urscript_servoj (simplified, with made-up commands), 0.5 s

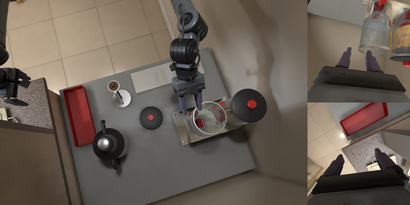R joints 14 -6 -29 92 10 -107 89, 462 -28 329, 1 1 -100, 93 36 1, 94. L joints -30 14 48 121 -39 -48 54, 331 597 394, 61 42 -67, -59 81 -3, 45. Torso joints 697. Base. Camera 502 517 1111, -20 -7 -98, -33 95 0
right: servoj([0.2491, -0.0971, -0.5134, 1.6053, 0.1705, -1.8622, 1.5582])
right: rq_move(0)
left: servoj([-0.5226, 0.2476, 0.8453, 2.1059, -0.6843, -0.8377, 0.9390])
left: rq_move(134)
set_torso([0.697])
set_base([0.000, 0.000, 0.0000])

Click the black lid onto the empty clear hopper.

left: servoj([-0.6193, 0.0647, 0.6611, 2.0790, -0.3909, -0.6832, 0.5699])
set_base([0.000, 0.000, 0.0003])
